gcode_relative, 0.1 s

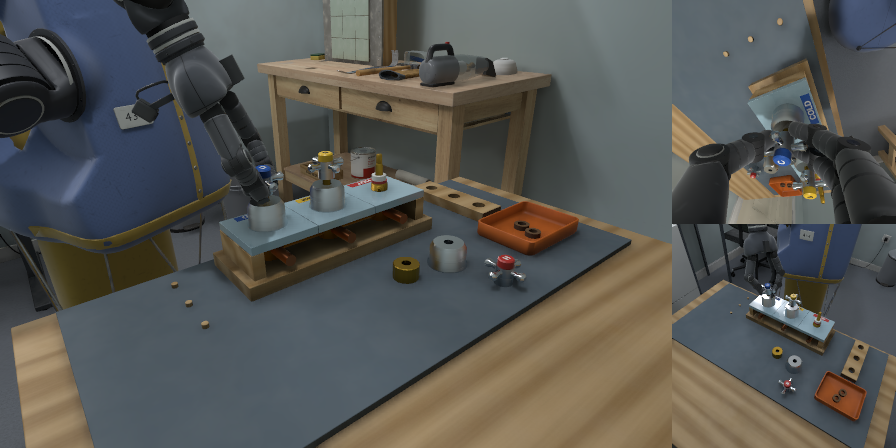R 551 -168 960, 33 21 -92, -64 77 -6, 18, tips 0 -22 176, 15 15 176, -15 21 178. Camera 941 -592 1165, -48 76 -43, 85 52 -3

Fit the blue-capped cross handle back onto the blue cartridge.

G91 G1 X0.0 Y0.0 Z0.0 A0.0 B0.0 C0.0 S44.9
M100 (thumb) 0.0 -8.9 0.5
M100 (index) 0.0 14.0 0.4
M100 (middle) 0.0 8.3 0.0
